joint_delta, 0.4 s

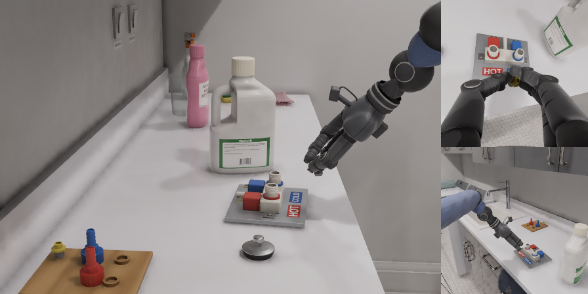R joints 154 58 -130 136 -76 -7 -118, 669 -383 112, 63 -16 -76, 5 -97 24, 2, tips 0 -15 176, 15 -1 175, -15 19 178. Torso joints 494. Base. Camera 506 693 469, 31 -90 -29, -94 -33 0

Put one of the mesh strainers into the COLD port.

R474463481493505398486498t500506497i500499500m500490496 B500500500
